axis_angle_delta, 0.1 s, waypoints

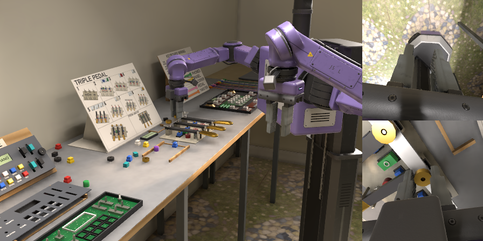R 404 -374 71, 0 0 -100, 48 -88 0, 25. L 308 442 264, 0 0 -100, 61 -79 0, 27. Base. Camera 736 1379 597, -19 -94 -30, -98 20 0

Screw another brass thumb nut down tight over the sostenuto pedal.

right position: 0.0 0.0 -0.1; rotation: -0.01 0.00 1.00 2.9; gripper: 0.0
left position: 0.0 0.0 0.1; rotation: 0.42 -0.25 -0.87 0.7
base: 0.0 0.0 0.0
